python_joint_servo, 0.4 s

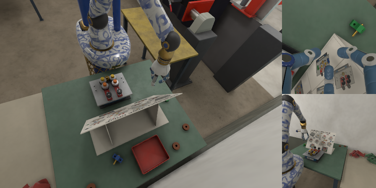R joints -19 26 4 99 -3 55 19, 492 174 153, 0 -2 -100, 100 10 0, 33, tips 0 -25 146, 22 12 147, -21 12 147. Torso joints 575. Base. Camera 823 -148 725, -42 31 -85, 42 90 12
arm.servo_j([-0.332, 0.457, 0.076, 1.730, -0.060, 0.959, 0.337])
arm.gripper.move(0.033)
arm.move_thumb(0.000, -0.025, 0.146)
arm.move_index(0.022, 0.012, 0.147)
arm.move_middle(-0.021, 0.012, 0.147)
torso.move(0.575)
base.move(0.000, 0.000, 0.000)

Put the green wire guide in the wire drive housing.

arm.servo_j([-0.420, 0.673, 0.072, 1.395, -0.067, 1.070, 0.457])
arm.gripper.move(0.034)
arm.move_thumb(0.000, -0.024, 0.146)
arm.move_index(0.021, 0.013, 0.147)
arm.move_middle(-0.021, 0.012, 0.146)
